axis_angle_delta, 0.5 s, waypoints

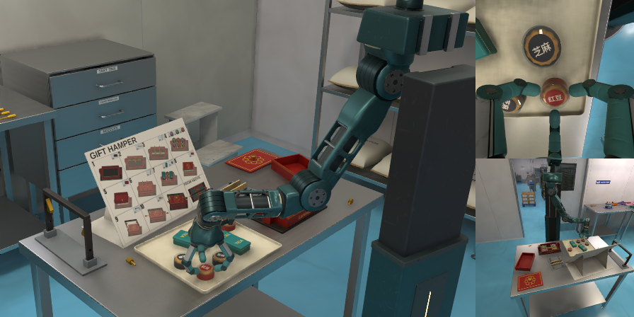R 243 407 27, 0 0 -100, -95 30 0, 49, tips 0 -33 138, 28 16 137, -28 16 138. Base. Camera -916 1077 936, 77 -50 -40, -53 -84 4

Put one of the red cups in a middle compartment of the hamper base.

position: 0.0 0.0 -0.1; gripper: 2.8; thumb: 0.0 1.2 -0.1; index: -1.0 -0.6 0.0; middle: 1.0 -0.6 -0.1
